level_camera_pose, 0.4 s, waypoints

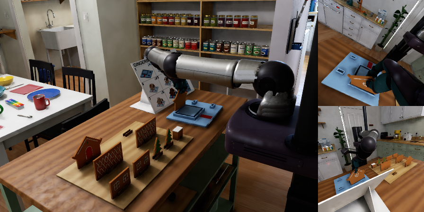R 92 493 1280, 16 97 16, 84 -5 -54, 3, tips 15 37 124, 24 54 126, 6 55 125, -10 38 60, -21 39 55. Base. Camera 629, -2 41 91, 100 4 0
R523623570516597516584495446003t500500500i500500500m500500500r500500500l500500500 B500500500

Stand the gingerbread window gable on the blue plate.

R524625571516597516584495446000t501512496i499494498m500495498l501500500
